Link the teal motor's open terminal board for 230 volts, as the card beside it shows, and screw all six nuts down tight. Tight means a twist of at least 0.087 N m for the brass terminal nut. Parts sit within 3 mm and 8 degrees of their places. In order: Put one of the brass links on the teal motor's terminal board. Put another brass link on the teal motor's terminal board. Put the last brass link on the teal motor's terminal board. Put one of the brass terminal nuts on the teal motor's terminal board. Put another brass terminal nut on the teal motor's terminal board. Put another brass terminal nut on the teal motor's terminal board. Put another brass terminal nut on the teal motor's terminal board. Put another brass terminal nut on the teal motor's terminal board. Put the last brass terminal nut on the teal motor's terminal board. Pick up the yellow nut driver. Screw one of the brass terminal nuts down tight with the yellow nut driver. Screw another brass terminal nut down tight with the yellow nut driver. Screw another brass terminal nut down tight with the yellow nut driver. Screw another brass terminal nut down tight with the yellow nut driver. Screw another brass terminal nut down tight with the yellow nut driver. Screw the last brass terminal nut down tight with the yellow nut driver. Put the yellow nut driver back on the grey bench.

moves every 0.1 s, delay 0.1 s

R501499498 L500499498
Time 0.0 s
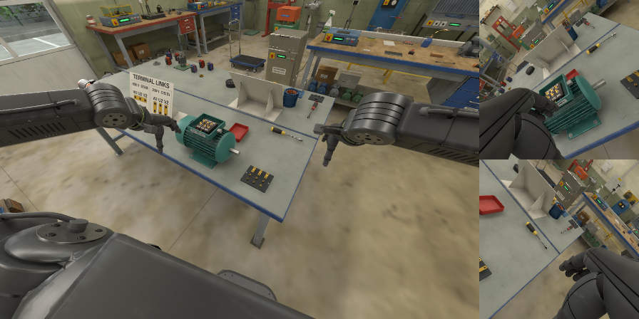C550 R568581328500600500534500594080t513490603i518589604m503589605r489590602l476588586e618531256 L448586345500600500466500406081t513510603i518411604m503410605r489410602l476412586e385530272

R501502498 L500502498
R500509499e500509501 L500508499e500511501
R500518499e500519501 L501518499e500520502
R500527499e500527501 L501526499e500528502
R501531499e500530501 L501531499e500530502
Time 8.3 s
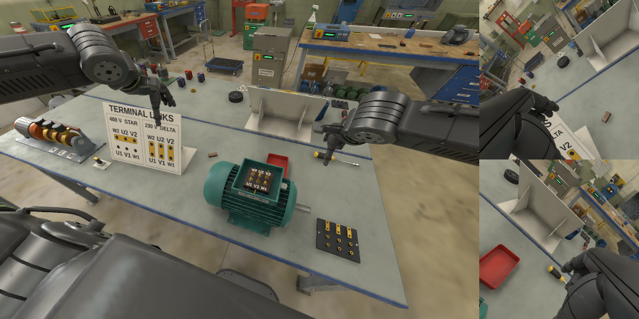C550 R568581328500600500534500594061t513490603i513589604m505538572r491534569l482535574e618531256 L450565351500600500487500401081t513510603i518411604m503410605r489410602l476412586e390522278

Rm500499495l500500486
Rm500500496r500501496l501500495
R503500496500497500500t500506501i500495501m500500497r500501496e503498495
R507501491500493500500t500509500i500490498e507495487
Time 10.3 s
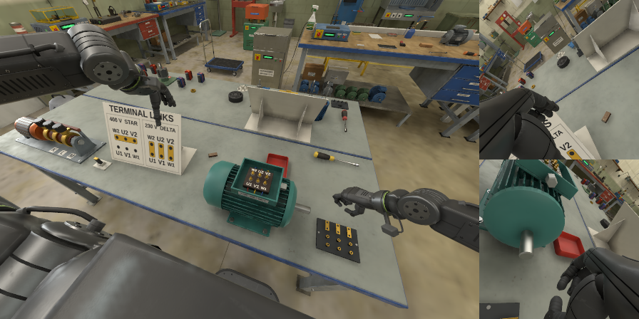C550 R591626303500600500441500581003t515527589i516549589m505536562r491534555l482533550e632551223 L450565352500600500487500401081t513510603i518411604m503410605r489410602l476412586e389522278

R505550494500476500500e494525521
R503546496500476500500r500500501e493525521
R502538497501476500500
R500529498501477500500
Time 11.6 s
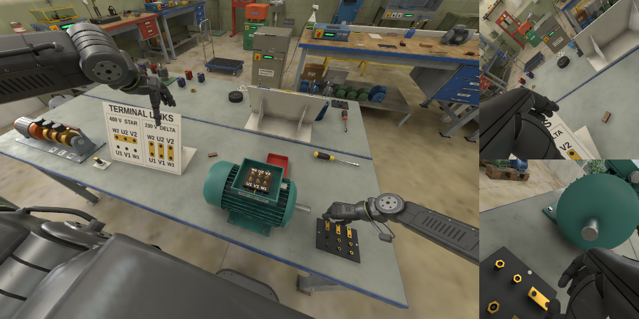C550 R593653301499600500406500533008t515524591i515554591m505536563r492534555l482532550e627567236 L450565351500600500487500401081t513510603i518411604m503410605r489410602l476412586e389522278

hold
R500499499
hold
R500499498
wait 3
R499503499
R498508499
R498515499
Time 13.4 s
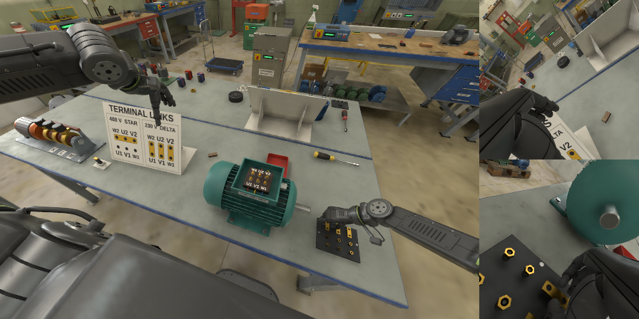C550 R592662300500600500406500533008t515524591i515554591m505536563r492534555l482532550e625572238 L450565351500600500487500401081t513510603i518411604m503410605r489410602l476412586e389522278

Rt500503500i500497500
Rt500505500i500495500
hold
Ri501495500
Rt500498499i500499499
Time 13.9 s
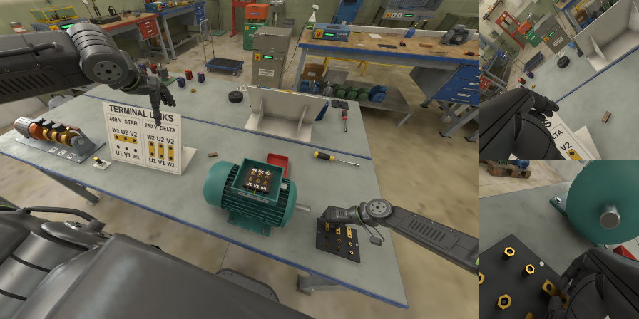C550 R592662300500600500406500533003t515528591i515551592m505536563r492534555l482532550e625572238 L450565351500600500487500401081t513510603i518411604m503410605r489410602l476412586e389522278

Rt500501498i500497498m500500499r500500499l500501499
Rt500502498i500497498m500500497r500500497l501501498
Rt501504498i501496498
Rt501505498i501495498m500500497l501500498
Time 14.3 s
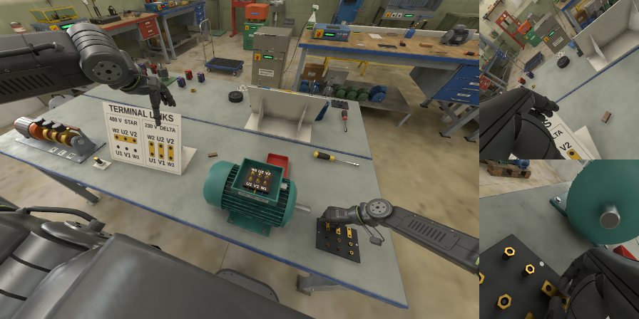C550 R592662300500600500406500533003t514527590i515550591m505536561r492534554l482533549e625572238 L450565351500600500487500401081t513510603i518411604m503410605r489410602l476412586e389522278

Rt501506498i501494498m500500497r500500498l500500498
Rr500500498
Rt500507497i501493497m500500497r500500498l500500498
Rr500500498
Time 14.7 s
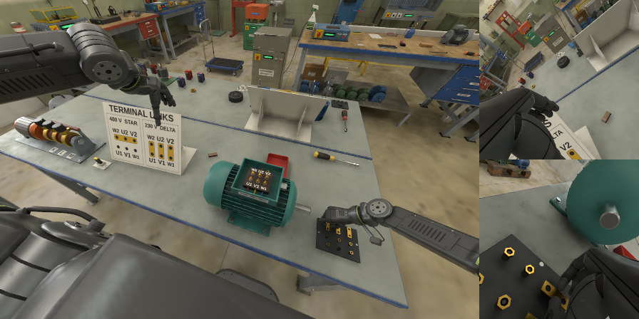C550 R592662300500600500406500533003t515527590i515549591m506537557r492534551l482533546e625572238 L450565351500600500487500401081t513510603i518411604m503410605r489410602l476412586e390522278

R500497499
R500494499m500500498r500500498l500501498e501494501
R500487499e503490499
R499482499e504488498
R499485499t501507497m500501498r500501499l500501499e504490496
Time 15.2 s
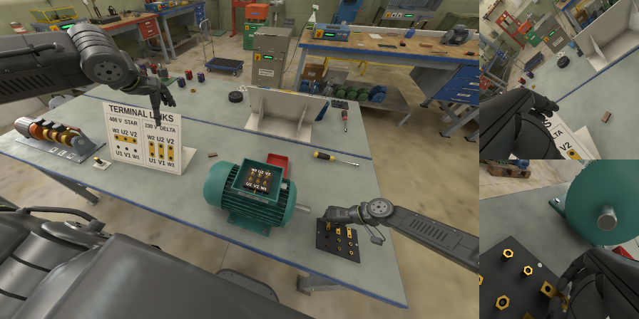C550 R592661300500600500406500533003t514527590i515549592m506537555r492534549l482534544e625571238 L450565351500600500487500401081t513510603i518411604m503410605r489410602l476412586e389522278

hold
hold
hold
Rr500501499
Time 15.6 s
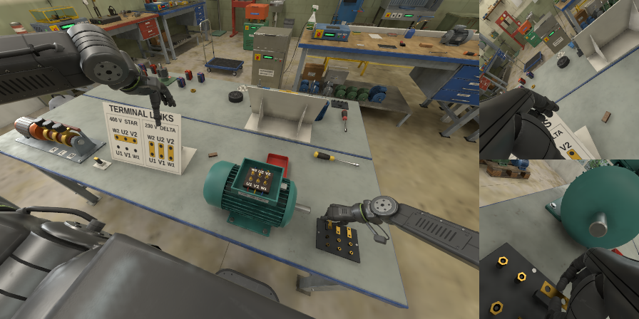C550 R592657300500600500406500533004t514527590i515549592m506538553r492535548l482535543e626568237 L450565351500600500487500401081t513510603i518411604m503410605r489410602l476412586e389522278

R500498499
R500492499
R499484499
R497470500500501500500
R495458501
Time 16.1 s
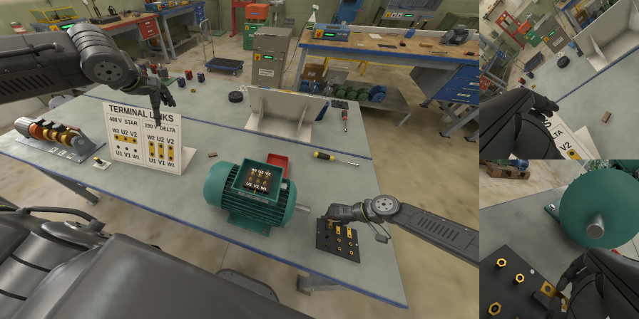C550 R592654300500600500406500533004t514527590i515549592m506538553r492535547l482535543e627567237 L450565351500600500487500401081t513510603i518411604m503410605r489410602l476412586e389522278

R491447503e507473493
R486441505e506471495
R479438507e504473499
R473440509500501501500e502475503
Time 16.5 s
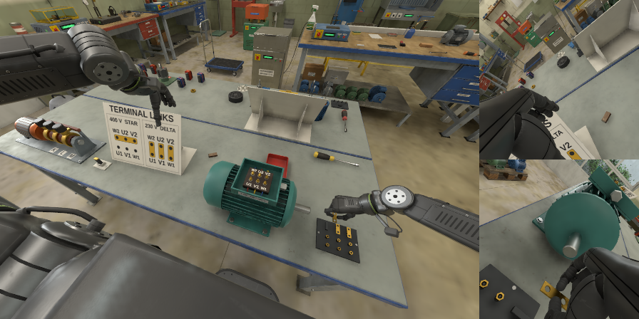C550 R590641301501600500406501534004t515527591i515549592m506538553r492535547l482535543e629559234 L450565351500600500487500401081t513510603i518411604m503410605r489410602l476412586e389522278

R467443511
R462446514
R457451515
R454455517
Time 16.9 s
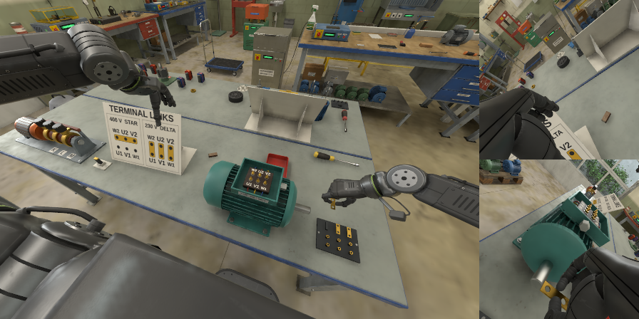C550 R579618306500600500406500535004t515527591i515549592m506538553r492535547l482535543e630551236 L450565352500600500487500401081t513510603i518411604m503410605r489410602l476412586e389522278

R450460518e486480535
R447464519500501500500
R444469520
R442474521
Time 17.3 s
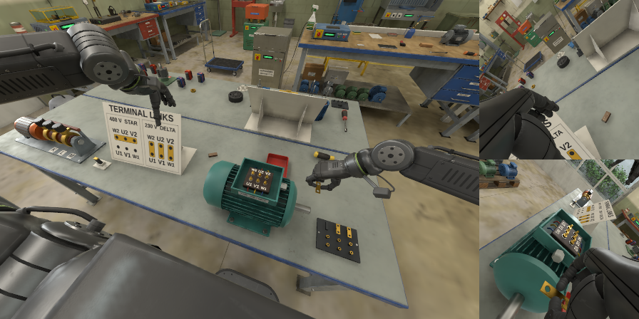C550 R565605311500600500406500535004t515527591i515549592m506538553r492535547l482535543e626543247 L450565351500600500487500401081t513510603i518411604m503410605r489410602l476412586e389522278

R440480522e469485546
R439487522e464485546
R438494522501501501500e460488545
R439501522e457494543
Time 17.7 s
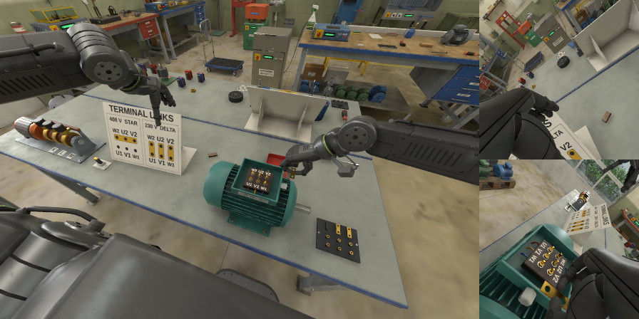C550 R545597319501600499407501536004t515527591i515549592m506538553r492535547l482535543e616538262 L450565351500600500487500401081t513510603i518411604m503410605r489410602l476412586e390522278

R445508520
R454513516
R467516511501501501500
R479515507
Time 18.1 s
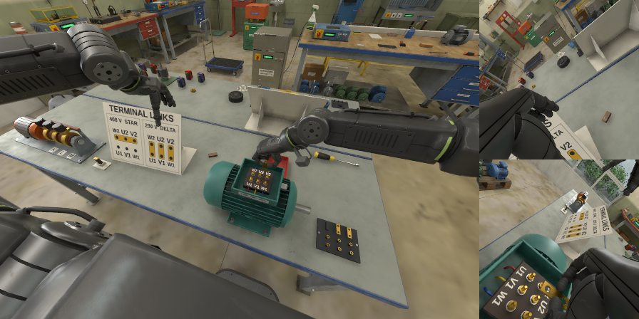C550 R525598327501600499407501537004t515527591i515549592m506538553r492535547l482535543e602537276 L450565351500600500487500401081t513510603i518411604m503410605r489410602l476412586e390522278

R489511503
R494508501
R497505500
hold
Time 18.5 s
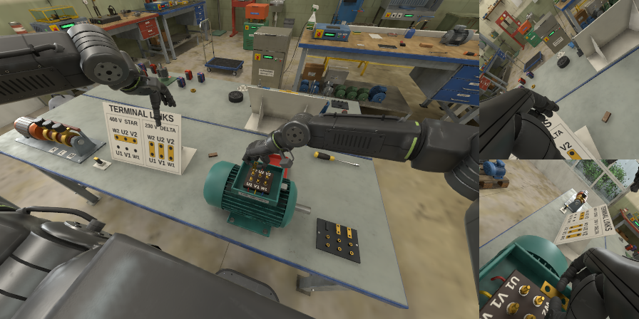C550 R517603330500600499407500537004t515527591i515549592m506538553r492535547l482535543e597539279 L450565351500600500487500401081t513510603i518411604m503410605r489410602l476412586e390522278

hold
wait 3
R501499498
R502499498
hold
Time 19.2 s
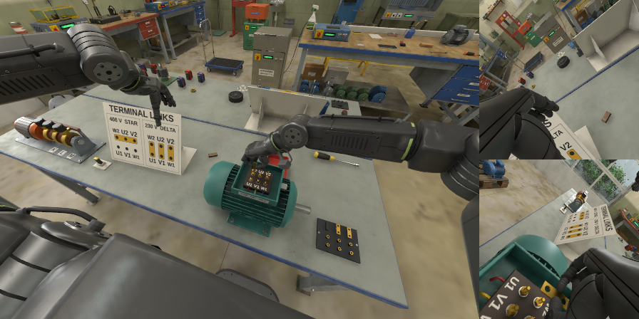C550 R517604330500600500407500537004t515527591i515549592m506538553r492535547l482535543e596540280 L450565351500600500487500401081t513510603i518411604m503410605r489410602l476412586e390522278

hold
hold
R498502493
R497505489500499500500
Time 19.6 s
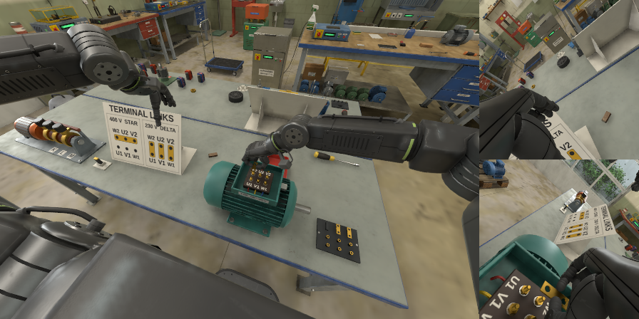C550 R517604330500600500407500537004t515527591i515549592m506538553r492535547l482535543e596540280 L450565351500600500487500401081t513510603i518411604m503410605r489410602l476412586e390522278

R496508488
R497510490500498500500e499503501
R498509493e499503501
R500507496500498500500e499503501
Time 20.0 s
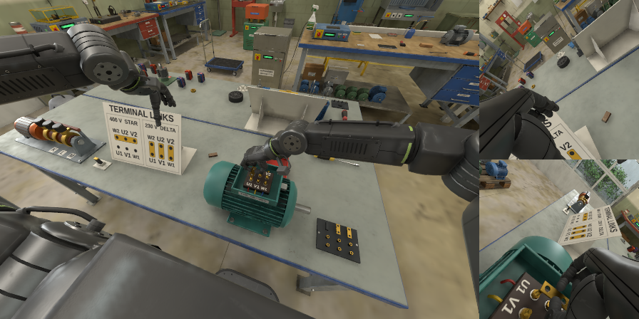C550 R516606327500600500407500536004t515527591i515549592m506538553r492535547l482535543e596540280 L450565351500600500487500401081t513510603i518411604m503410605r489410602l476412586e390522278

hold
hold
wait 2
R500501499
R500502499
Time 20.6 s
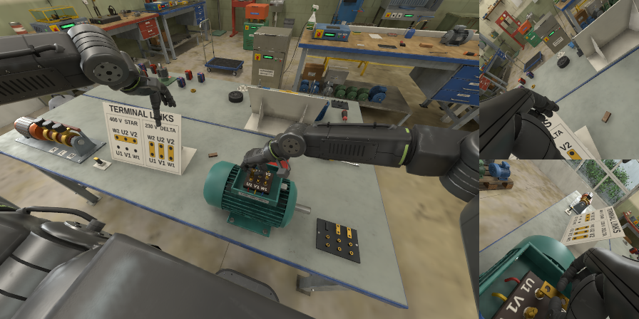C550 R516608326500600500406500535004t515527591i515549592m506538553r492535547l482535543e596541280 L450565351500600500487500401081t513510603i518411604m503410605r489410602l476412586e390522278

R500504499
R500503499
R500503499
R501503499
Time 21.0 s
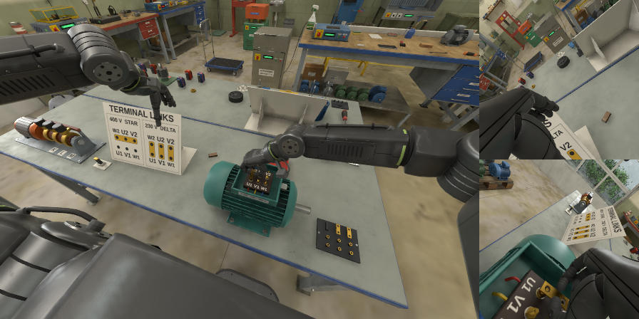C550 R515609326500600500406500535004t515527591i515549592m506538553r492535547l482535543e596541280 L450565351500600500487500401081t513510603i518411604m503410605r489410602l476412586e390522278

R501502498
hold
hold
hold
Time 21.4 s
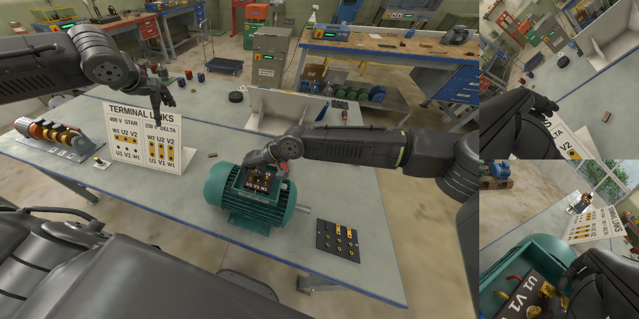C550 R515610326500600500406500535004t515527591i515549592m506538553r492535547l482535543e596542280 L450565351500600500487500401081t513510603i518411604m503410605r489410602l476412586e390522278

R501501499
R501502499
R501503499
R500503498
R500502498
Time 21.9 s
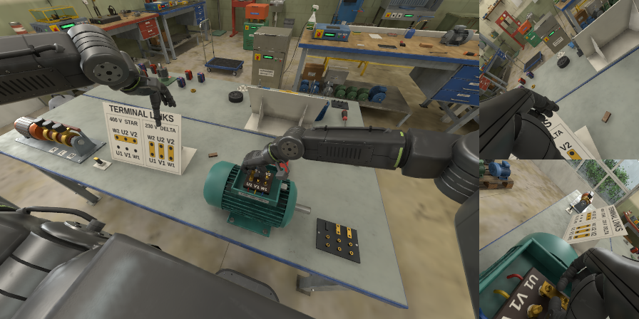C550 R515611326500600500406500535004t515527591i515549592m506538553r492535547l482535543e596542280 L450565351500600500487500401081t513510603i518411604m503410605r489410602l476412586e390522278

hold
hold
Rt501505498i501495497
Rt500502499i500498499
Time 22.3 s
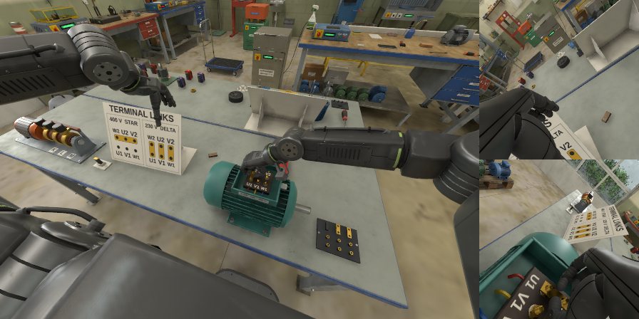C550 R515612326500600500406500535004t515527591i515549592m506538553r492535547l482535543e596543280 L450565351500600500487500401081t513510603i518411604m503410605r489410602l476412586e390522278

Rt500499500i500501500
Rt500498500i500502500
Rt500497500i500503500
Rt500497500i499505500m500499503r500500501l500500501
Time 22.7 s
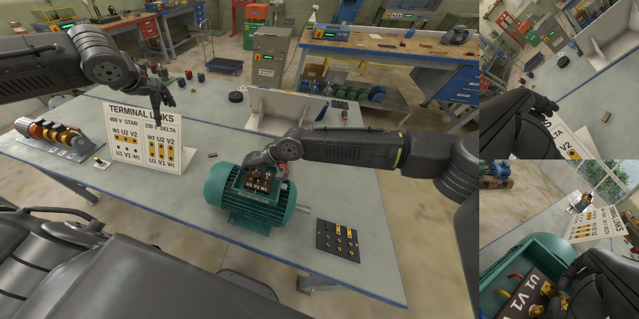C550 R515612326500600500406500535005t515525590i515550591m506538553r492535547l482535543e596543280 L450565351500600500487500401081t513510603i518411604m503410605r489410602l476412586e390522278

Rt500499500m500499506r500499503l501498503
Rm500499506l501498504
Rm500500505r500499505l500499502
Rm500500504l500500501
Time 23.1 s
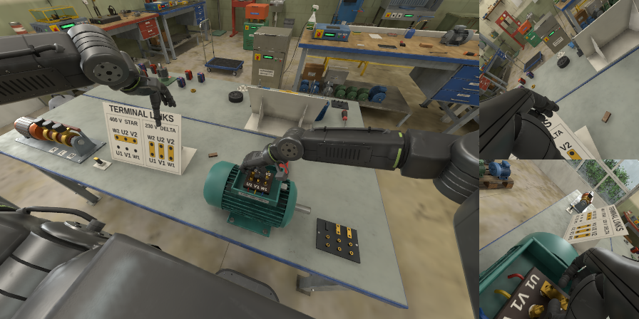C550 R515612326500600500406500535009t515524590i515554592m506536559r492534550l482533546e596543280 L450565351500600500487500401081t513510603i518411604m503410605r489410602l476412586e390522278

R501499499r500500504l500500501
R501497499r500500502
R501494499r500500502l500500501
R501488498l500500501
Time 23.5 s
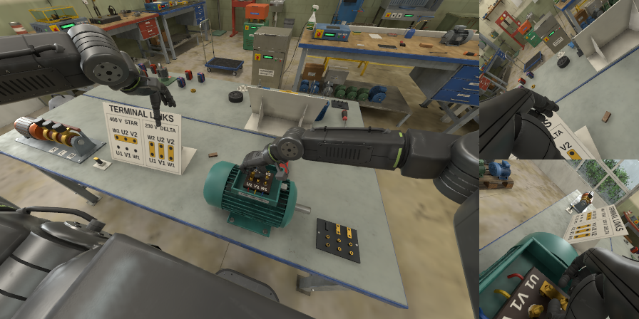C550 R515611326500600500406500535009t515524590i515555592m506536562r492534554l482533547e596543280 L450565351500600500487500401081t513510603i518411604m503410605r489410602l476412586e390522278

R502483498m500500501l500500501
R512480495l500500501
R524481491l500500502
R541482486e532491475
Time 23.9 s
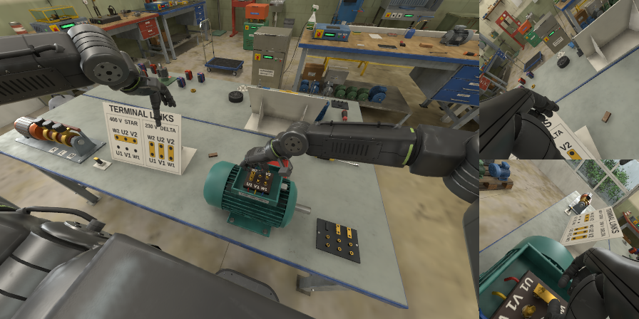C550 R517606326500600500406500535009t515524590i515555592m506536562r492534555l482533549e597541279 L450565351500600500487500401081t513510603i518411604m503410605r489410602l476412586e390522278

R552484482
R561488479
R563493478
R564498478e539507454
